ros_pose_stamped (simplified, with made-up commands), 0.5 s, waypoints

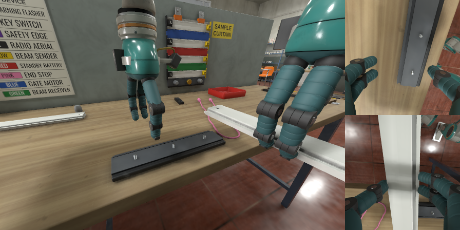R 338 -155 966, 0 0 -100, -50 87 -1, 42, tips 0 -29 145, 12 31 146, -12 31 146. L 433 53 939, -1 0 -100, -87 -50 1, 78, tips 0 48 145, 12 -47 147, -12 -47 147. Base. Head 0 24. Camera 200 -1 1055, 91 0 -40, 0 -100 0
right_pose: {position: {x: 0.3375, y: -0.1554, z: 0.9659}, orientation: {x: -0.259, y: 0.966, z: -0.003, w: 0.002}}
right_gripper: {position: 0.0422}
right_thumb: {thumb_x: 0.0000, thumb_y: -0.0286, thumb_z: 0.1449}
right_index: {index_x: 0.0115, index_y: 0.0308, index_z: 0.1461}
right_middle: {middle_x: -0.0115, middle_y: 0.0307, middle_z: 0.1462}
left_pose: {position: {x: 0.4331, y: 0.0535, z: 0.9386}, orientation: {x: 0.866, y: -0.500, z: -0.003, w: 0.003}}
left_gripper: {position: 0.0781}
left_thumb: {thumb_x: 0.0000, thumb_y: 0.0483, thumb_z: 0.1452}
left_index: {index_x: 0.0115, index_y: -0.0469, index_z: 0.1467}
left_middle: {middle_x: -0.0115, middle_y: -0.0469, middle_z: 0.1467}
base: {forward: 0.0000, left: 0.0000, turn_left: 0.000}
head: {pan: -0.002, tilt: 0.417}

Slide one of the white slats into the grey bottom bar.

right_pose: {position: {x: 0.3378, y: -0.1546, z: 0.9662}, orientation: {x: -0.259, y: 0.966, z: -0.004, w: 0.001}}
right_gripper: {position: 0.0277}
right_thumb: {thumb_x: 0.0000, thumb_y: -0.0024, thumb_z: 0.1358}
right_index: {index_x: 0.0115, index_y: 0.0090, index_z: 0.1401}
right_middle: {middle_x: -0.0115, middle_y: 0.0079, middle_z: 0.1393}
left_pose: {position: {x: 0.4334, y: 0.0542, z: 0.9385}, orientation: {x: 0.866, y: -0.500, z: -0.002, w: 0.004}}
left_gripper: {position: 0.0785}
left_index: {index_x: 0.0115, index_y: -0.0474, index_z: 0.1465}
left_middle: {middle_x: -0.0115, middle_y: -0.0474, middle_z: 0.1465}
base: {forward: -0.0044, left: -0.0204, turn_left: -0.084}
head: {pan: -0.005, tilt: 0.417}
